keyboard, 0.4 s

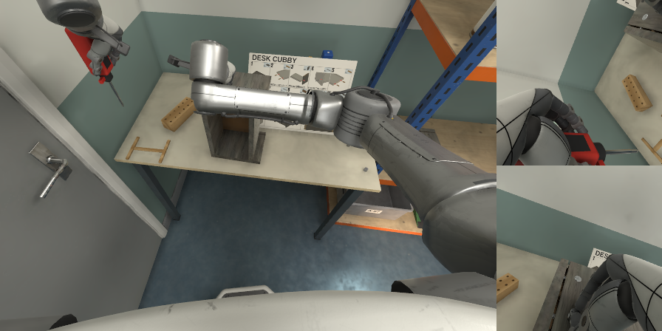R -100 460 582, -21 96 17, 35 -9 93, 0, tips 18 40 123, 19 62 125, 7 47 73, -11 45 65. L -347 323 509, -53 85 4, -13 -3 -99, 36, tips 14 -24 134, 26 -76 136, 7 -75 135, -10 -74 131. Base. Head -5 56. Camera 1573, 0 83 56, 100 0 0

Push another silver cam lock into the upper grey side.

R> a2 k1 l6 L> x15
